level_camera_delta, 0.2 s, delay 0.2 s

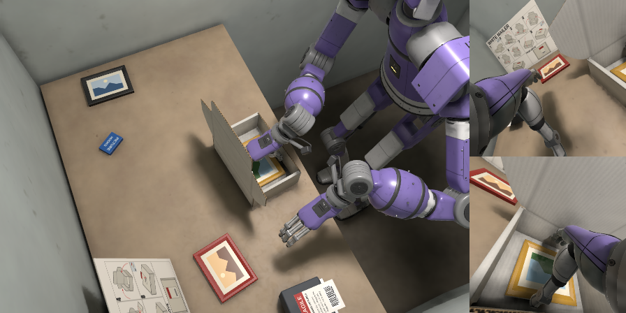R 72 1251 592, -4 100 -1, -95 -4 -30, 96, tips 15 -24 116, 21 117 117, 4 119 118, -13 119 114. L 196 1183 384, -1 100 -1, 84 2 55, 96, tips 15 37 107, 21 -130 107, 4 -130 108, -13 -130 104. Base. Camera 2092, 0 90 44, 100 0 0

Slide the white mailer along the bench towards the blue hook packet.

R500500500t500500500m500501499r500500500 L500500500500500500500t500500500i500500500m500500500r500500500 B510500500
